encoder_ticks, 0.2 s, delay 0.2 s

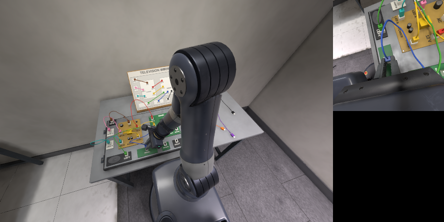R joints -12 24 132 68 37 -139, 283 177 100, 0 57 -82, 100 0 0, 15. Torso joints 502. Base. Head -15 51. Camera 14 134 722, 61 -16 -78, -26 -97 0
1910,2321,3552,2824,2471,469,15,502,0,0,2048,1877,2627

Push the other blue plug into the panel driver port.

1908,2362,3555,2882,2455,398,0,502,0,0,2048,1878,2627
